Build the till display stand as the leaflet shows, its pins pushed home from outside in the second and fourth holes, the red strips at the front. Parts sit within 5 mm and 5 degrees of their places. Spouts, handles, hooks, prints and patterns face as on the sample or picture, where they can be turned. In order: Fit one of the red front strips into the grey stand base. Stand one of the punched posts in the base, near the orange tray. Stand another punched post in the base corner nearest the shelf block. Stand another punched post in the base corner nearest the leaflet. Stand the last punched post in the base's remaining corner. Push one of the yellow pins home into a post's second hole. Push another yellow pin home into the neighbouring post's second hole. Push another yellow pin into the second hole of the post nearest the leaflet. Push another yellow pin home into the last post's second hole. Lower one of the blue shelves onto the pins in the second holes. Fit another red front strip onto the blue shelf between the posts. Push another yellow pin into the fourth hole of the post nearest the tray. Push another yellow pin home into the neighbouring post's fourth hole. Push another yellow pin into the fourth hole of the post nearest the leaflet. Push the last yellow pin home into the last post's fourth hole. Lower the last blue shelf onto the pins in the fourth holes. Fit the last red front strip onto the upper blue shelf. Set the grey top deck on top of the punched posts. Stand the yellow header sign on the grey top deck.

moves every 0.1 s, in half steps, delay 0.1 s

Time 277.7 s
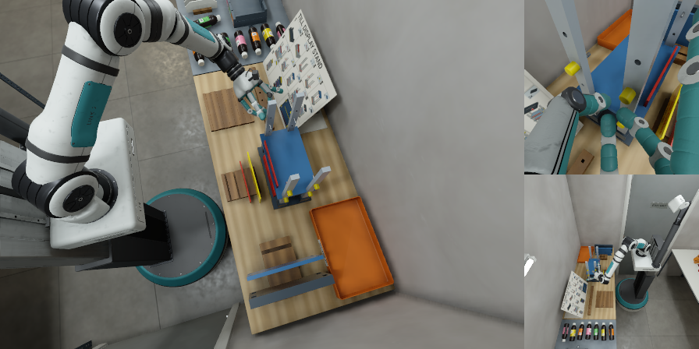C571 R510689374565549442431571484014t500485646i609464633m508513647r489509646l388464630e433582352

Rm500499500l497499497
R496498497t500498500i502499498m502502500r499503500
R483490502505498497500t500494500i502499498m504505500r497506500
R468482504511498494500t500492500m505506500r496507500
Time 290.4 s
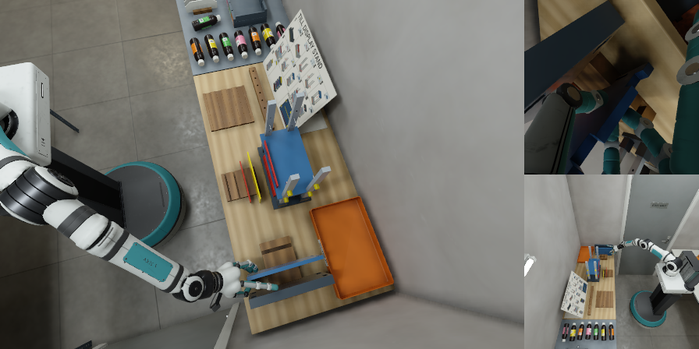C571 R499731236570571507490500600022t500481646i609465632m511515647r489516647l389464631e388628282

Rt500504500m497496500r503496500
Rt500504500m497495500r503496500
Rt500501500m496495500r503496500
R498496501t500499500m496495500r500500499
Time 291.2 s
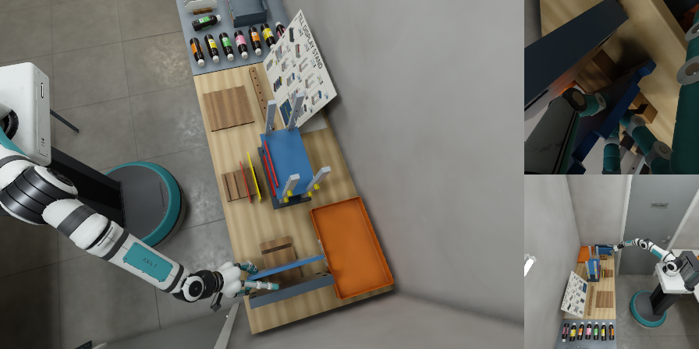C571 R500728236571570508489500599010t500485647i609465633m507509647r493511647l390464632e388626282

R504430503502490487500i494502504m496493495r504493496l505502504
R509430504503490480500i495501504l503501502
R515434503505490475500i494502504r503493496l502500501
R521436505506490472500i493502504
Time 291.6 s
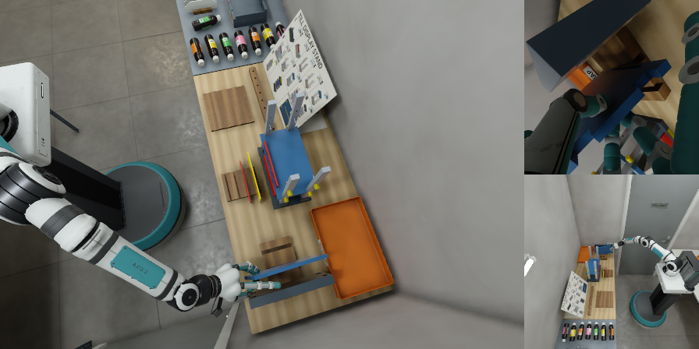C571 R502715237575564514482500598009t500486647i603467638m507509647r494510646l400468640e386619281

R525438509505492475500i497501502
R528438510505494479500
R531436511505494484500
R530436509502496487500
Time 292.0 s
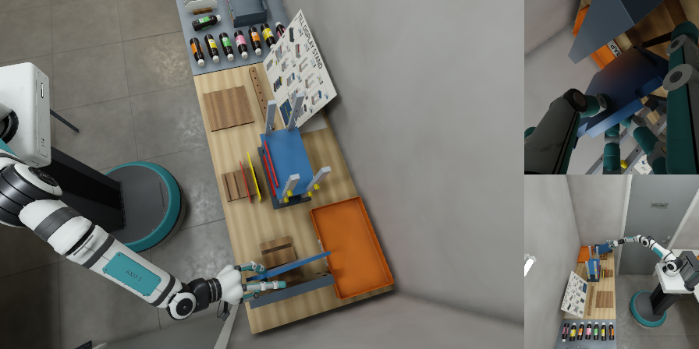C571 R509700239585548522475500597009t500486647i596469643m507509646r494510646l404469643e386619281

R528436510502498490500
R528434510
R528436510502500495500
R525438509502500495500
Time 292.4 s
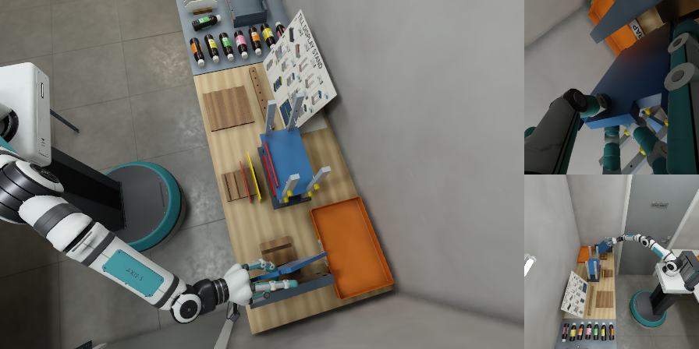C571 R515688241587543524474500596009t500486647i596469642m507509646r494509646l404469643e387618282

R518450508r502494497l496499498
R512464505
R504482503501500497500
hold
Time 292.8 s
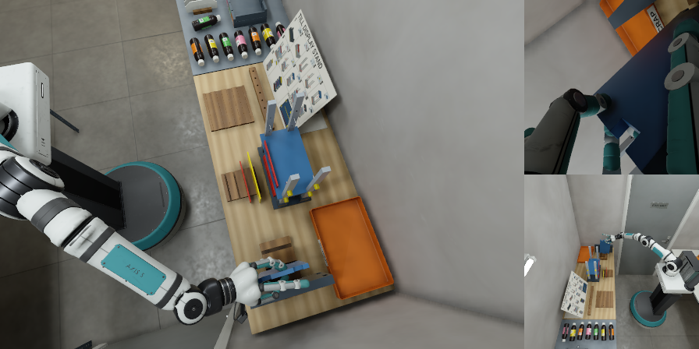C571 R520678242588541524474500596009t500486647i596469642m507509646r493509646l402468641e388616284

Rm496494497l501500500
hold
R496494505t500513493i504499497m495491495r503492496l502501501
R493494513t500521487i505498496m490485489r507486490l502501501
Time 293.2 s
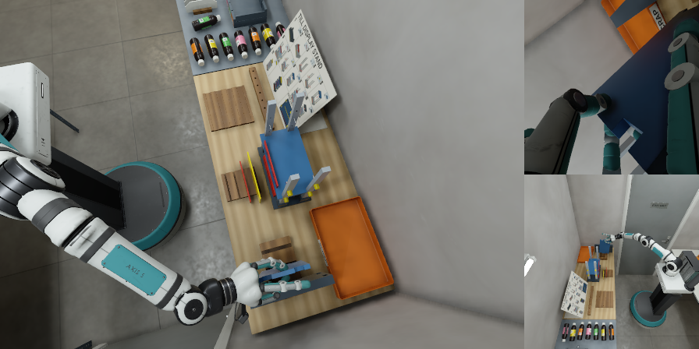C571 R520678242588540524474499596009t500486647i597469642m507509647r494509646l402468641e388617284

R490494524t500528480i505498497m486480483r511480485l503501502
R483496541498500501500i504499497m486479483r511480484l504501502
R480494556t500527480i503499498r511480484l504501502
R478492566501500502500i500500499
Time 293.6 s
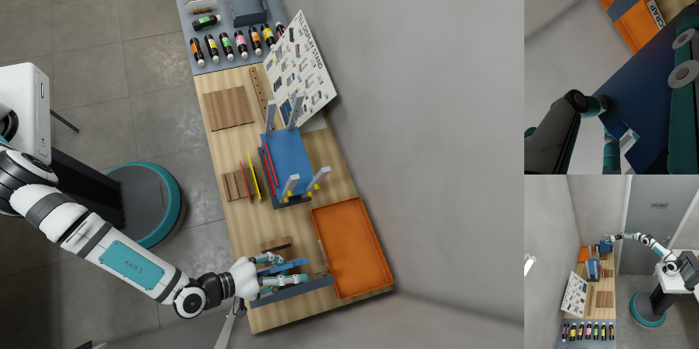C571 R519678246588541524474500596007t500487646i599468640m506508646r494509646l405469643e388610286

R477494567501500502500i498501501l503501501
R478494564
R478494566499500503500i495502503m487479483l503501501
R479496563
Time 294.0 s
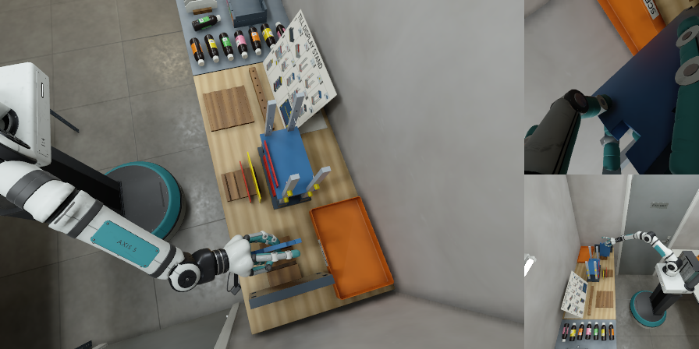C571 R515677260588541524474500597007t500487646i598468641m506508646r494509646l409470644e387596292

R479500559
R482508551i496501502
R484512542
R486518537501500502500
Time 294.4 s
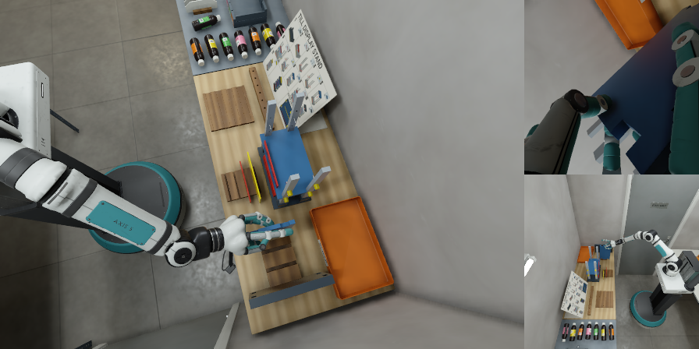C571 R511678273587543523474500597007t500487646i594470643m506508646r494509645l411471645e386588297

R487518532i498500501m488479483r510480485
R490514524
R492508515
R495502507
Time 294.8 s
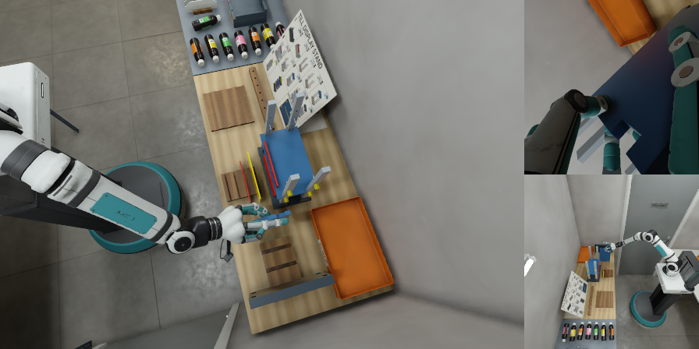C571 R509683280587543523474499597007t500487646i591470645m506508646r494509645l411471645e387588300

hold
hold
hold
R498500501499500503500
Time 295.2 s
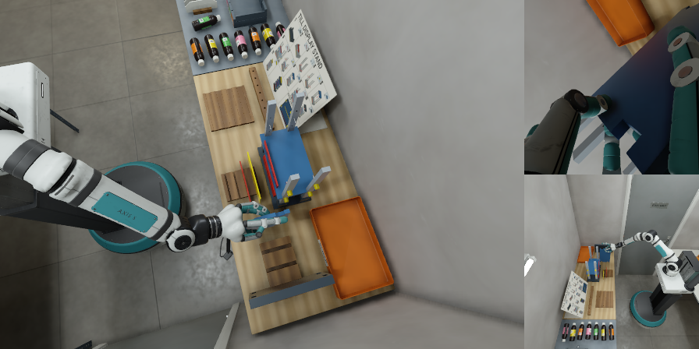C571 R509684280587543524474499597007t500487646i590470645m506508646r494509645l411471645e387588300

R498504501498500505500
R498510501498498505500
R498516501498498505500
R497520499500500504500
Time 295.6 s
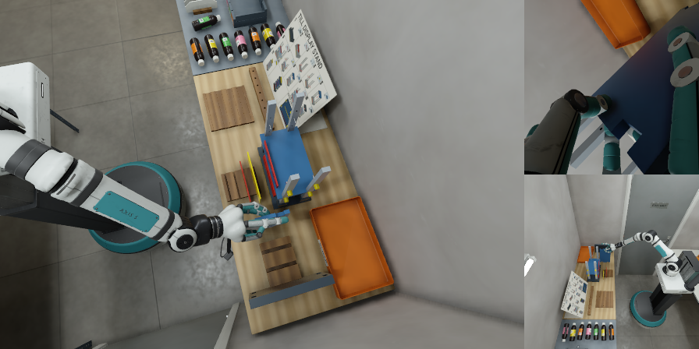C571 R509686280585546524474499596007t500487646i590470645m506508646r494509645l411471645e387588300

R496518502t500522485m491483488r508485489
R496510502t500508496m497494497r503494497
Rt500499500m501500500r500501500
Rm501500500
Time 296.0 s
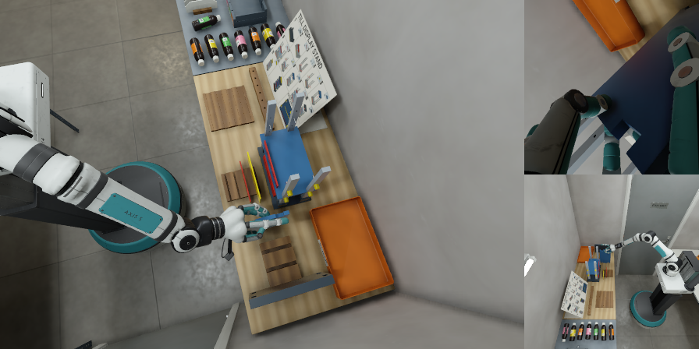C571 R509689280585548524474498596008t500486647i590470645m506509647r494509646l411471645e388591299

Rt500500499m501501499r500501499
Rt500500499r500500499
Rt500498499m502502499r499502499
Rt500494500i507498496m505507500r496505500l492498496
